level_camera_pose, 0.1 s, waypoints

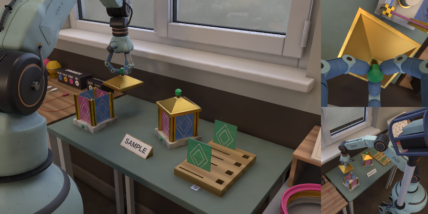R -151 362 1149, 0 100 1, -67 -1 74, 17, tips 0 -17 131, 15 8 131, -14 8 131. Base. Camera 547, 0 41 91, 100 1 0
R462591537500600501433499574017t500500500i500500500m500500500 B500500500

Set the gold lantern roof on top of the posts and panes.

R443585525500600501425500566002t500503498i495497497m505498497
